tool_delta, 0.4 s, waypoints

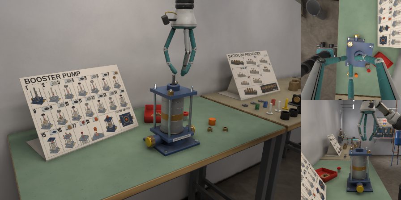R 108 165 840, 0 100 1, -15 -1 99, 27, tips 0 -20 199, 17 10 199, -17 10 199. Camera 458, 0 31 95, 100 -1 0

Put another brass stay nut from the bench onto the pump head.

R409561507501500421501t500499500i500500500m499501500
